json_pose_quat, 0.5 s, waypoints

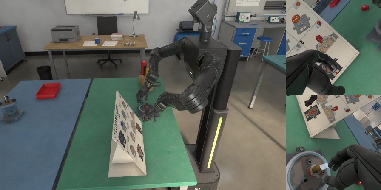R 416 -54 79, 0 0 -100, 82 57 0, 18, tips 12 24 104, 20 54 105, 5 54 105, -8 34 51, -18 34 46. L 397 185 89, 0 0 -100, -98 19 0, 42, tips 12 -12 104, 20 -67 105, 5 -67 105, -8 -34 55, -18 -33 50. Base. Camera 520 1141 854, -7 -86 -51, -100 8 0
{"right": {"position": [0.416, -0.054, 0.079], "rotation": [0.000, 0.466, 0.885, 0.000], "gripper": 0.018, "thumb": [0.012, 0.024, 0.104], "index": [0.020, 0.054, 0.105], "middle": [0.005, 0.054, 0.105], "ring": [-0.008, 0.034, 0.051], "little": [-0.018, 0.034, 0.046]}, "left": {"position": [0.397, 0.185, 0.089], "rotation": [0.002, 0.638, -0.770, 0.000], "gripper": 0.042, "thumb": [0.012, -0.012, 0.104], "index": [0.020, -0.067, 0.105], "middle": [0.005, -0.067, 0.105], "ring": [-0.008, -0.034, 0.055], "little": [-0.018, -0.033, 0.050]}, "base": [0.000, 0.000, 0.000]}

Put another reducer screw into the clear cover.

{"right": {"position": [0.435, -0.188, 0.078], "rotation": [-0.001, 0.589, 0.808, 0.001], "gripper": 0.020, "thumb": [0.013, 0.023, 0.104], "index": [0.020, 0.055, 0.105], "middle": [0.005, 0.055, 0.105], "ring": [-0.008, 0.034, 0.055], "little": [-0.018, 0.033, 0.049]}, "left": {"position": [0.396, 0.184, 0.089], "middle": [0.005, -0.066, 0.105], "little": [-0.017, -0.033, 0.050]}}
